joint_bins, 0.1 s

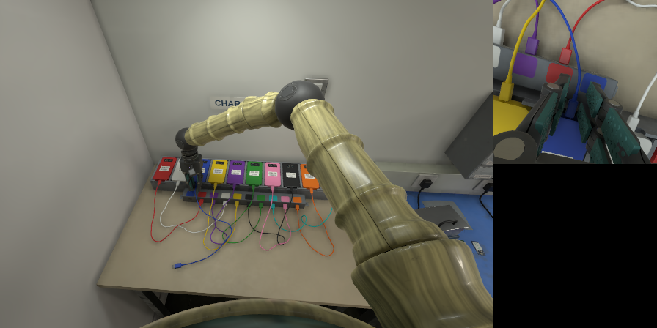R joints 93 5 49 66 -60 -58 64, 833 70 883, -12 2 -99, 27 96 -1, 24. Torso joints 824. Base. Camera 130 -16 1675, 70 -14 -70, -19 -98 0

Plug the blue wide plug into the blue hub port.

130 128 128 130 128 128 129 56 128 128 128 128
